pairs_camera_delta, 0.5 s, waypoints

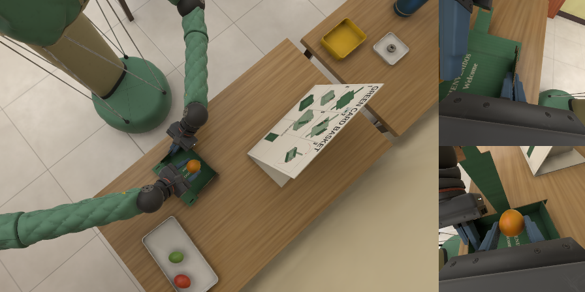R -102 80 907, 56 -41 72, 68 72 -11, 50. L -189 24 964, -51 64 58, -73 -68 10, 1. Camera 1759, 0 -16 -99

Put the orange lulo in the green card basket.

R: position x=+12 y=-13 z=+46 rotation rx=-0.1 ry=-1.0 rz=-3.1 grip=-10 | L: position x=+0 y=+0 z=+0 grip=-1
